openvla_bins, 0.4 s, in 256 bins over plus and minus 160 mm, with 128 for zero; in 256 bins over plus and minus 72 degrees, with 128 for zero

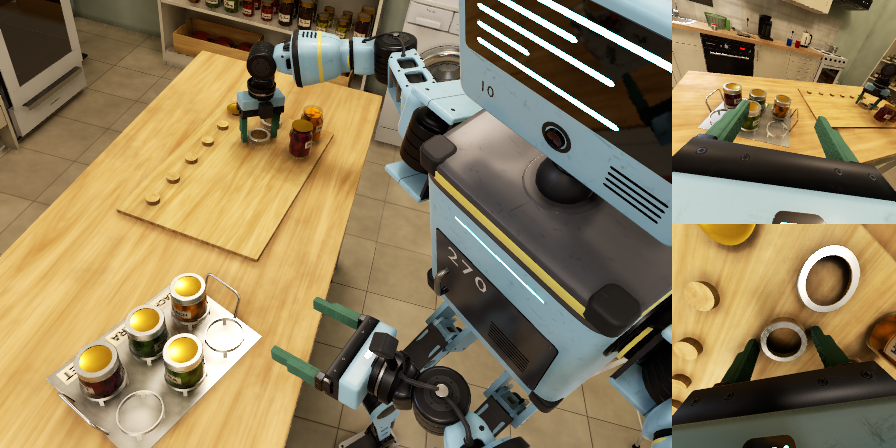R -203 -237 1276, -15 70 69, 88 -22 42, 73. L -48 148 679, -85 -34 40, 52 -54 66, 92. Base. Camera 786, 16 -70 -70

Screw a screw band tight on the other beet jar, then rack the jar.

128 128 128 128 128 128 113 128 128 128 128 128 128 212 128 128 128
